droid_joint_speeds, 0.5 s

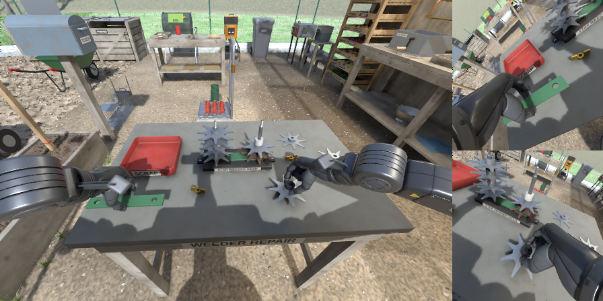R joints 88 73 -82 127 -113 53 -118, 452 -208 40, -3 34 -94, 100 9 0, 12, tips 15 28 124, 16 66 125, 7 45 63, -11 43 56, -22 42 51. L joints 94 71 -81 139 59 -81 69, 412 239 63, 0 0 -100, -100 0 0, 25, tips 15 -26 125, 23 -66 126, 6 -66 125, -10 -43 56, -22 -42 51. Torso joints 203. Base. Head -3 34. Camera 149 -4 455, 75 -4 -66, -5 -100 1

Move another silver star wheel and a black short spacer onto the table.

[-0.06, 0.00, -0.03, -0.01, -0.08, -0.05, 0.02, 1.00, 0.000, 0.000, 0.000, 0.000, 0.000, 0.000, 0.000, 0.000, 0.000, 0.000, 0.000, 0.000, 0.000, 0.000, 0.000, 0.00, 0.00, 0.00, 0.00, 0.00, 0.00, 0.00, 0.90, 0.000, 0.000, 0.000, 0.000, 0.000, 0.000, 0.000, 0.000, 0.000, 0.000, 0.000, 0.000, 0.000, 0.000, 0.000, 0.000, 0.000, 0.000, 0.000, 0.00, 0.00]
